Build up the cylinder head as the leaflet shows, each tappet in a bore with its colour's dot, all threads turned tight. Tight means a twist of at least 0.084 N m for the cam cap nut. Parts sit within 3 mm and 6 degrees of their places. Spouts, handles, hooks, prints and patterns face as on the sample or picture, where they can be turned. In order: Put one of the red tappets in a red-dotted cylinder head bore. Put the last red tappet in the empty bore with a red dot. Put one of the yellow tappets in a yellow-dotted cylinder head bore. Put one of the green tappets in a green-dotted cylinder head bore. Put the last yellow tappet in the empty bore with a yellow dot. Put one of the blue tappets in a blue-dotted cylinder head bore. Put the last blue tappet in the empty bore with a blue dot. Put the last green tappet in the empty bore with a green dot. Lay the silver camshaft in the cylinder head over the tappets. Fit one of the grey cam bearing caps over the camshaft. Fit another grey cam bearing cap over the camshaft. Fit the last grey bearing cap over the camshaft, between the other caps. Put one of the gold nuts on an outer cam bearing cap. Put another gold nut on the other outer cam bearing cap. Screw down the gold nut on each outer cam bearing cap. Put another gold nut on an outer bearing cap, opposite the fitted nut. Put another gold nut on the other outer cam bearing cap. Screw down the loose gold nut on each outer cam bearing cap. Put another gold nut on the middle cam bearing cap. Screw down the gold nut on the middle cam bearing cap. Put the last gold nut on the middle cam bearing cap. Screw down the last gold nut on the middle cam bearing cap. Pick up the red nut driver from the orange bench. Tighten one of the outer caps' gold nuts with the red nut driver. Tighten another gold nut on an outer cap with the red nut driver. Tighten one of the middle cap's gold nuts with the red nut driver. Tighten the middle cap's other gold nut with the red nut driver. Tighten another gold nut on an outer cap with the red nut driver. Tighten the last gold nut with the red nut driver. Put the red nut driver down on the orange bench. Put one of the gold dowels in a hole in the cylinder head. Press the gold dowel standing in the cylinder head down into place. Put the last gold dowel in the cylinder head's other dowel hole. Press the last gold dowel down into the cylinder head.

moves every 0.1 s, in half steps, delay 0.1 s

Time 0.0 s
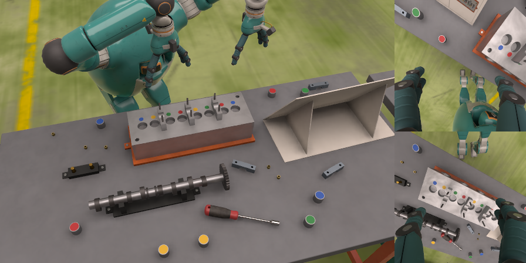C551 R476679454500600500573500569126t500425646i512574647m488574647e409646433 L544691495500600500427500431126t500575645i512426647m488426647e556652566

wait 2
R500502500 L500502500
Re497492499 Le501492502
Re496486498 Le502486503
Re493482497 L500502500e501480504
R502504499e493480497 Le501480504
Re492476498 Le501476504
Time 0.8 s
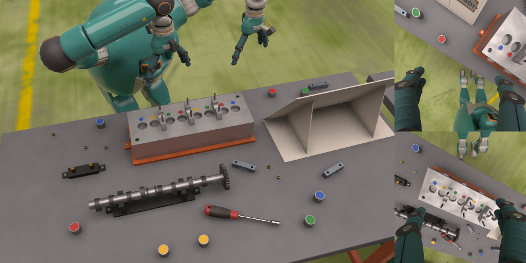C551 R476679454500600500573500569126t500425646i512574647m488574647e408642433 L544691495500600500427500431126t500575645i512426647m488426647e556648567

Re492472498 Le501472504
Re492470498 L500504500e501470504
Re493468500 Le499468503
R502504499e493466500 Le498466504
Re492462503 Le495462503
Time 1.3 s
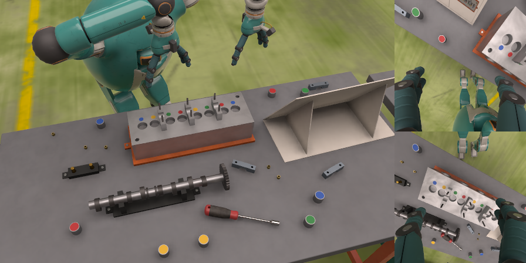C551 R476679454500600500572500569126t500425646i512574647m488574647e406634433 L544692495500600500427500432126t500575645i512426647m488426647e556639568

Re493460505 Le494462502
Re493460507 Le493462500
Re494460509 Le491462501
Re495460511 Le488462501
R501500497e495460513 Le486462500
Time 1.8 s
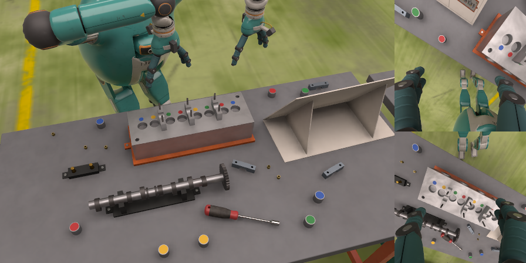C551 R476679454500600500572500569126t500425646i512574647m488574647e404623435 L544691495500600500427500431126t500575645i512426647m488426647e553629568

Re497464514 L500500500e484468498
R500500500e497472514 Le487474499
Re496476512 L500496500e488478501
R498502501e500486507 Le492490498
Re493480512 L501484497
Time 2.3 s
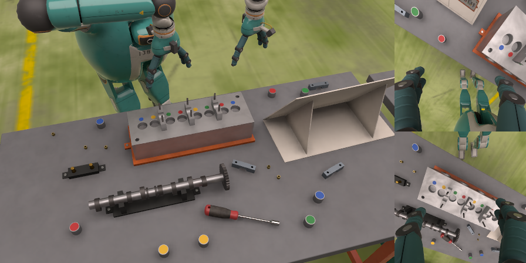C551 R476680454499600501572500569126t500425646i512574647m488574647e403615438 L544692495500600501427501431126t500575645i512426647m488426647e550622568

R498498501
R499506498
hold
hold
hold
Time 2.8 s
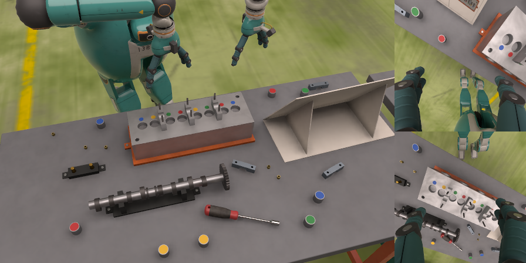C551 R477679454500600500572500569126t500425646i512574647m488574647e403615439 L544691495500600500427500431126t500575645i512426647m488426647e549621568

hold
B501499501
B509494507
B521487517
B534480527
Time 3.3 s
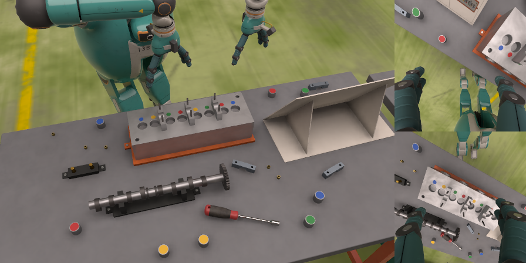C551 R478678453500600500571500570126t500425646i512574647m488574647e407614434 L545691495500600500428500430126t500575645i512426647m488426647e550621566

B543474534
B548471538
B548471538
B543474534
B535479528
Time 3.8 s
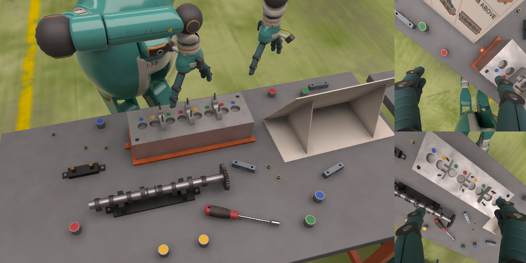C551 R498679432500600500562500579126t500425646i512574647m488574647e430615404 L559691482500600500438500422126t500575645i512426647m488426647e554621555

B523486519
B510494508
hold
hold
hold
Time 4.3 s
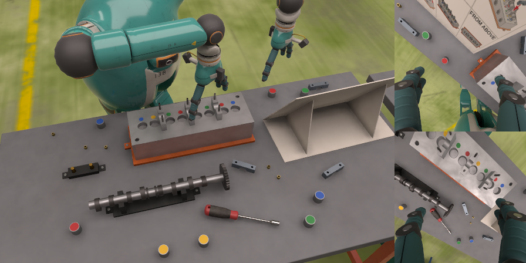C551 R505679426500600500558500582126t500425646i512574647m488574647e436614397 L564691479500600500441500419126t500575645i512426647m488426647e555621552

hold
hold
hold
hold
hold
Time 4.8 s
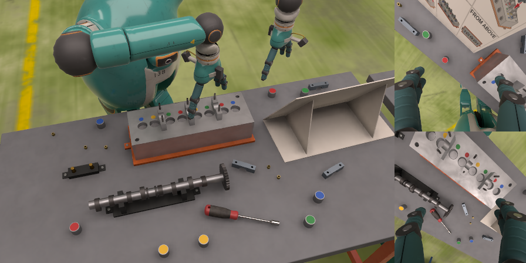C551 R505679426500600500558500581126t500425646i512574647m488574647e436615397 L564691479500600500441500419126t500575645i512426647m488426647e555621552

hold
R493504493500498500500t500503500i500497500m500497500
R481510486500496500500t500512500i500489500m500489500
R462518473500492500500i500488500m500488500
R446528459500488500500t500510499i500489499m500489499
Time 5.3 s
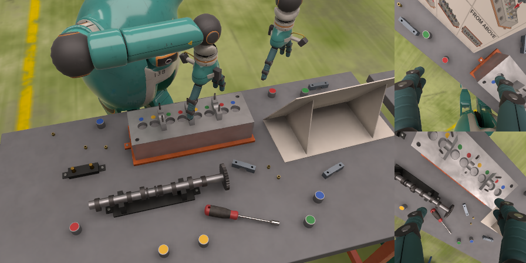C551 R503680424500600500556500583116t500433646i512566647m488566647e432616395 L564691479500600500441500419126t500575645i512426647m488426647e555621552

R432536447500484500500t500507499i500490499m500490499
R423540441500482500500t500506500i500489500m500489500e414526474
R421540440500482500500t500506500i500488500m500488500e410526481
R421540440500480500500t500506500i500487500m500487500
R421540440500480500500t500508500i500488500m500488500
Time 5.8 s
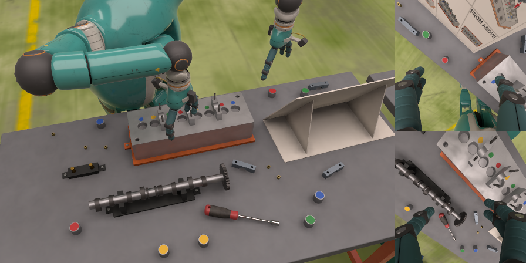C551 R483690410500600500542499591087t500444646i512548647m488548647e408624389 L564691479500600500441500419126t500575645i512426647m488426647e555621552

R420542439499482503500t500508500i500488500m500488500
R420540439498482501500t500509500i500488500m500488500
R421540440498482501500t500509500i500488500m500488500
R421540440500482500500t500509500i500490500m500490500
R421542440500480500500t500511500i500495500m500495500
